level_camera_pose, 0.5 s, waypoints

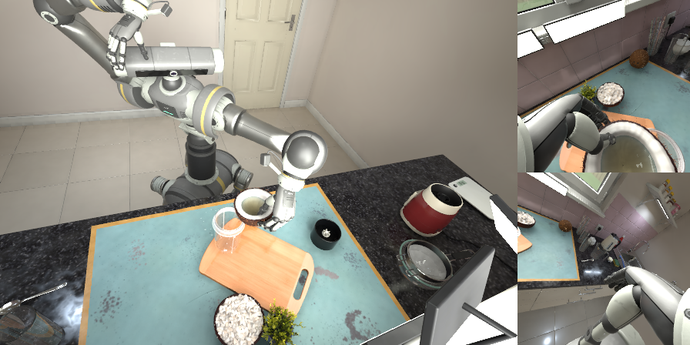R -324 320 738, 0 100 0, -42 0 -91, 81, tips 13 -10 103, 18 89 104, 3 90 105, -11 90 102, -24 88 86. L 79 523 369, -45 88 17, -20 -28 94, 11, tips 13 -27 104, 18 -50 106, 3 -51 105, -10 -46 102, -23 -47 92. Camera 754, 9 70 71, 99 -14 0
R419580434500600500458500409081t500500500i500500500m500500500r500500500l500500500 L520631342455588517480472594011t500500500i500500500m500500500r500500500l500500500

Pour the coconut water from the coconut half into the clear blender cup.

R419580435 L520631342456588517480471594000t503465482i498521491m501510496r500505498
